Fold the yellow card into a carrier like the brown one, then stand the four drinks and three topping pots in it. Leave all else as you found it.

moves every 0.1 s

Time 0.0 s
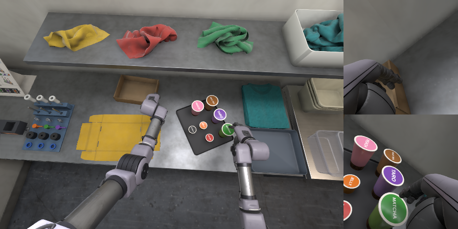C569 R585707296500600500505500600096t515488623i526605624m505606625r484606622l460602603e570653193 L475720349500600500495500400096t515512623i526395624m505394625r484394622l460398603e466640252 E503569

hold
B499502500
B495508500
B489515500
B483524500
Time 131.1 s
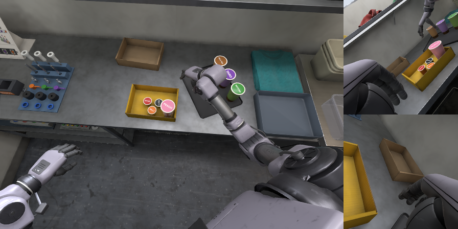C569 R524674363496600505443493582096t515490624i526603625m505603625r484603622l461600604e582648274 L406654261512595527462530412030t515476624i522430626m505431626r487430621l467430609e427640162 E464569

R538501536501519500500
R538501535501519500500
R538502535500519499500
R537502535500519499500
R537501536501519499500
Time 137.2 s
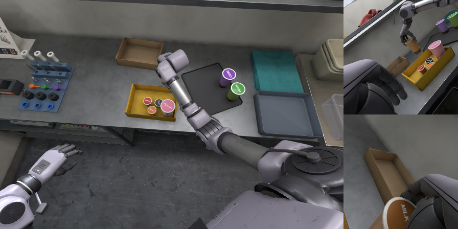C569 R486668376497600506453493588068t514501625i524583625m505585626r486579622l465579609e537642283 L406654261512595527462530412030t515476624i522430626m505431626r487430621l467430609e428640162 E464569

R447497481500487500500
R447497482500487501500t502514501
R446498481500487501500
R446499481500487500500
R449505481500488500500
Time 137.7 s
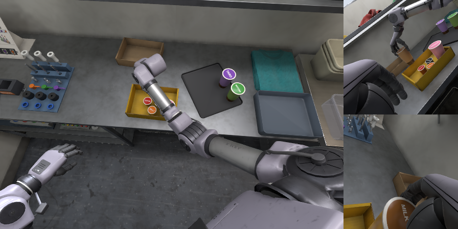C569 R458668366496600505434493575068t515501625i524583625m505585626r486578622l465579609e520636279 L406654261512595527462530412030t515476624i522430626m505431626r487430621l467430609e428640162 E464569

R456515484500490500500
R474530490500494500500
R491539497500497501500
R501536500
R502526501
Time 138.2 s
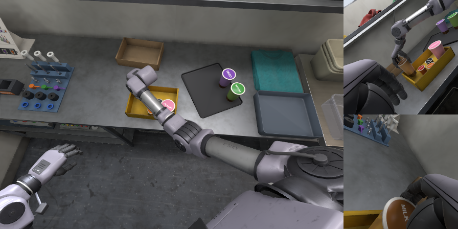C569 R449684362495600505428493569068t515501625i524583625m505584626r486578622l465579609e515633279 L406654261512595527462530412030t515476624i522430626m505431626r487430621l467430609e427640162 E464569

R500518501
R500513501t499513501
R501506501
hold
R501501500
hold
R501502500t500510501i499492500m500495499
Rt500503501i500497500m500498500r500499500
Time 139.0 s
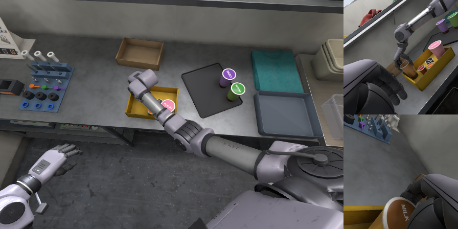C569 R449688363494600505428492569070t515499625i524584626m505585626r486578622l465579609e516633279 L406654261512595527462530412030t515476624i522430626m505431626r487430621l467430609e428640162 E464569

R500501500t500499500i500501500m500501500r500501500
Rl500501500
R500500500t500501500i500501500m500501500r500502500l500502500
R501499500t500501500i500501500m500501500r500502500
R501497500t500498501i500503500m500503500r500504500l499504500
R500492500t500493499i501509500m500508500r499508500l499505500
R500484501t500489498i501515500m500514500r499514500l497513498
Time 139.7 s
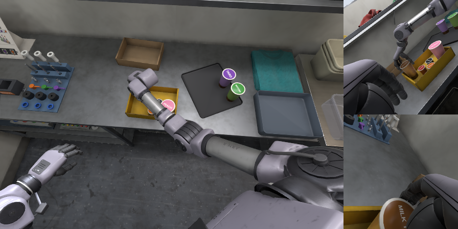C569 R449686363494600505428492569083t515493624i525592626m505592626r486586622l464585609e516633279 L406654261512595527462530412030t515476624i522430626m505431626r487430621l467430609e428640162 E464569

R505469502t501490497i501511501m500514500r499515500l497514496
R514460502500499499500t501495499i501506500r499513499l497512496
R532469505500498499500t501500500i500503499r499509499
R549487508499496500500t500502501
R558499509499495500500r500502500
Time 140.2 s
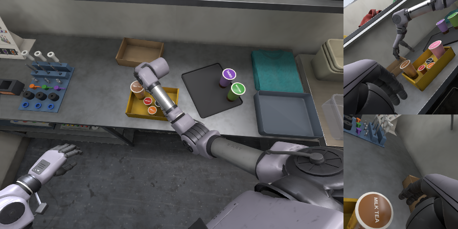C569 R461673365495600505426493567096t516487623i526602625m505603626r484602621l461598605e523637279 L406654261512595527462530412030t515476624i522430626m505431626r487430621l467430609e428640162 E464569

R558501509500496500500t500501500
R557502509500496500500t500502501
R558502509499496500500
R559502510499495499500t499502501
R558501510500496500500i500500501
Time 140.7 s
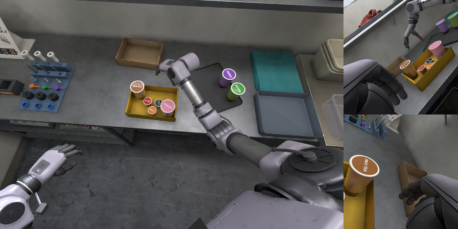C569 R494674370495600504420493560096t515490624i526603625m505603626r484603622l461598605e548645284 L406654261512595527462530412030t515476624i522430626m505431626r487430621l467430609e427640162 E464569

R558501509500496500500
R558502509500496500500t500501500
R557502510499496500500
R557501510499496500500
R559501509500495500500
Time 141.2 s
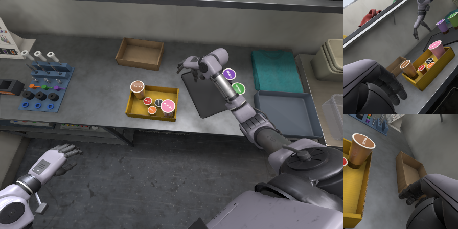C569 R523674375494600504416493554096t515491624i526603625m505603626r484603622l461598605e580640290 L406654261512595527462530412030t515476624i522430626m505431626r487430621l467430609e427640161 E464569

R558501509500495500500
R558502509500496500500
R556501510500496500500
R557501509500496500500
R558501509499496500500
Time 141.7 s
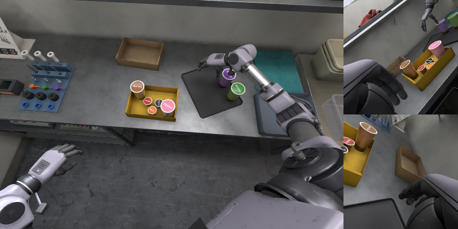C569 R554675380494600504412493547096t515491624i526603625m505603626r484603622l461598605e607624294 L406654261512595527462530412030t515476624i522430626m505431626r487430621l467430609e427640161 E464569

R557502509499496500500
R557502509500496500500
R557502509500496500500
R552502508500496500500
R534502506
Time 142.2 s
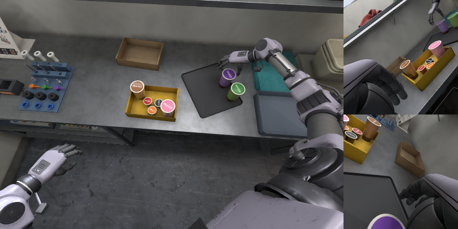C569 R582676385494600503409493541096t515491624i526603625m505603626r484603622l461598605e617610298 L406654261512595527462530412030t515476624i522430626m505431626r487430621l467430609e427640161 E464569

R512501502
hold
hold
R499512500t500504500i500498500m500499499r500498500l500498501
R498524499t500507500i499495500m500496499r500495500l501496502
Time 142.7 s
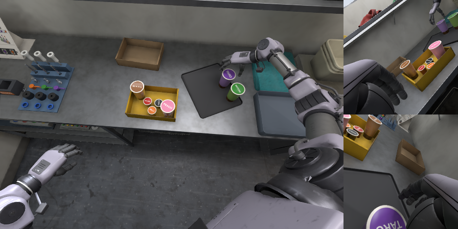C569 R583679385494600503409493540093t515494624i525601625m505602625r484602621l461597606e616611298 L406654261512595527462530412030t515476624i522430626m505431626r487430621l467430609e427640161 E464569

R497528498t500507501i499495500m500496500r501494500l501496502
R498523500t500507500i500495500m500494500r501494500l501496502
R500515501t500506500i500495500m500494500r501494500l501496502
R500508500t500505500i500495500m500495500r501494500l501496502
Rt500499500i500495500m500495500r501495500l501496502
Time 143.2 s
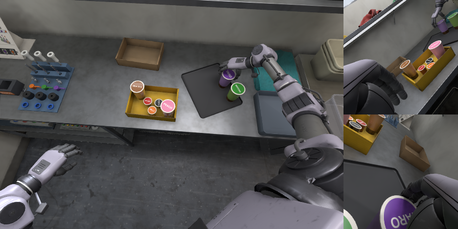C569 R582688385494600503409493540077t515502624i525592625m505594625r485592621l463590609e609617299 L406654261512595527462530412030t515476624i522430626m505431626r487430621l467430609e428640162 E464569

Ri500495500m500495500r500495500l501495501
Ri500495500m500495500r500495500l501495501
Ri500495500m500495500r500495500l501497500
Ri500495500m500495500r500495500l500500499
Ri500495500m500495500r500495500l500502498
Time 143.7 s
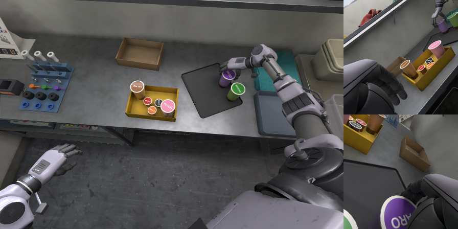C569 R582688385494600503409493540071t515500624i524586625m505586625r486584621l465580611e609617299 L406654261512595527462530412030t515476624i522430626m505431626r487430621l467430609e428640162 E464569

Ri500499500m500495500r500495500
Ri500501500m500495500r500495500
Rt500505501i500498500m500499500r500497500l500499499
Rt500513501i500494500m500499500l501497500
Rt501521501i499491500m500497500
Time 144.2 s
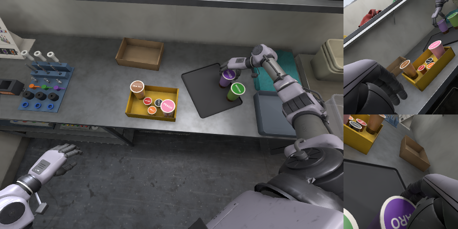C569 R582688385494600503409493540069t515501624i524585625m505584625r486579621l465581609e609617299 L406654261512595527462530412030t515476624i522430626m505431626r487430621l467430609e427640162 E464569

Rt501521500i499490499m500495499
Ri499488499m500493499l500499500
hold
R499497500
R493481499
R484466496
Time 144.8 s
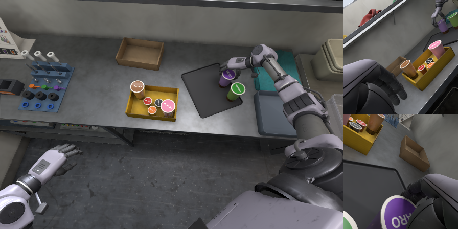C569 R581686384494600503409493541067t515503625i524585625m505585625r486579621l465579609e611616299 L406654261512595527462530412030t515476624i522430626m505431626r487430621l467430609e428640162 E464569

R468467492
R455479487
R447488484
R447489484
R448489485
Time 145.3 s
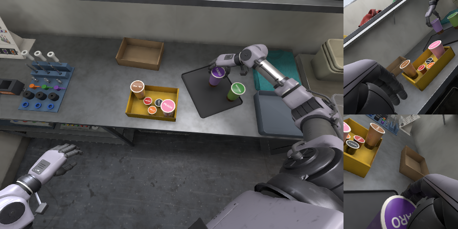C569 R560675378494600503409493541067t515503625i524585625m505585625r486579621l465579609e615617294 L406654261512595527462530412030t515476624i522430626m505431626r487430621l467430609e428640162 E464569

R447489485
R448489485
R448489485
R448490485
R448491485
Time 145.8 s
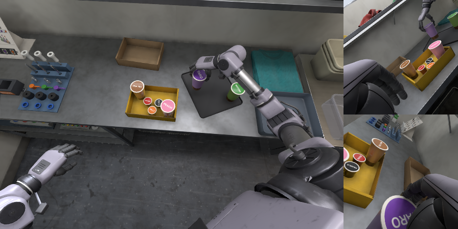C569 R533670370494600503409493541067t515503625i524585625m505585625r486579621l465579609e600632291 L406654261512595527462530412030t515476624i522430626m505431626r487430621l467430609e428640162 E464569

R447493485
R448495485
R448496485
R447498484
R454508486
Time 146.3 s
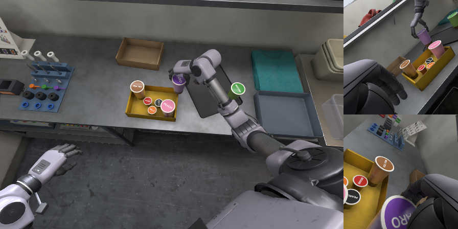C569 R506668361494600503409493541067t515503625i524585625m505585625r486579621l465579609e570645285 L406654261512595527462530412030t515476624i522430626m505431626r487430621l467430609e428640162 E464569

R462520489
R478532493
R491538497
R500533500
R501524501
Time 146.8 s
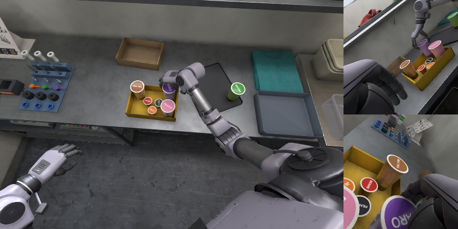C569 R495683358494600503409493540067t515503625i524585625m505585625r486579621l465579609e557648278 L406654261512595527462530412030t515476624i522430626m505431626r487430621l467430609e427640162 E464569

R500515501
R500511501
R501506500
hold
hold
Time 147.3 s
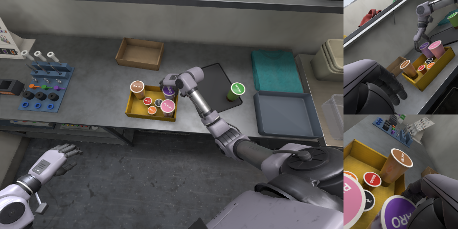C569 R495688358494600503409493540067t515503625i524585625m505585625r486579621l465579609e557649277 L406654261512595527462530412030t515476624i522430626m505431626r487430621l467430609e428640162 E464569

Rt502513500i499491500m500494499
Rt501504500i500497500m500498500
R500500500t500499500i500501500m500501500
Rr500501500l500501500
R500499500i500501500m500501500r500502500l500502500
R500497500t499500500i500501500m500501500
R500492501t500497500i500503500m500503500r500504500l499504500
R501484501t500493500i501509500m500509500r499509500l498508500
